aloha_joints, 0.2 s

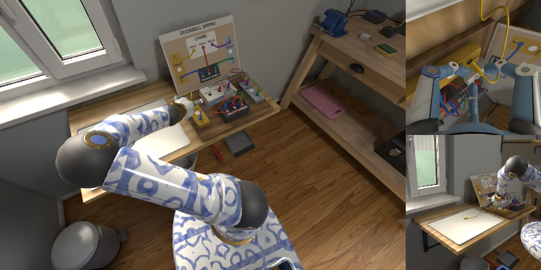R joints -68 57 -65 127 -28 -6 91, 564 -25 915, 62 -48 -62, 55 -31 78, 35, tips 0 -17 133, 26 15 133, -26 15 133. Torso joints 528. Base. Camera 5 128 1539, 51 -20 -84, -35 -94 0
[-1.191, 0.993, -1.139, 2.213, -0.490, -0.109, 1.596, 0.24, 0.000, -0.017, 0.133, 0.026, 0.015, 0.133, -0.026, 0.015, 0.133, 0.528, 0.000, 0.000, 0.000]

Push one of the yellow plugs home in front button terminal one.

[-0.900, 0.672, -0.854, 2.126, -0.630, 0.105, 1.471, 0.16, 0.000, -0.018, 0.133, 0.016, 0.009, 0.132, -0.016, 0.010, 0.132, 0.528, 0.000, 0.000, 0.000]
